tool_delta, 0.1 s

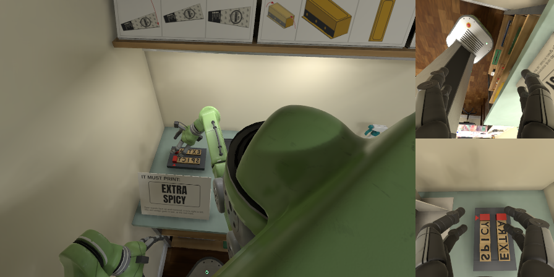R -146 658 529, -62 78 6, 8 -1 100, 70, tips 18 -43 147, 18 43 147, -18 45 147, -18 -43 146. L -168 663 60, 30 95 2, -7 0 100, 126, tips 18 74 147, 18 -74 147, -18 -74 147, -18 74 147. Base. Head -50 49. Camera 1631, 0 75 66, 100 0 0

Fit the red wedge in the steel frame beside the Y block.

R503501465501521500499t500500500i500500500m500498500r500500500 L500500500500500500500 B500500500
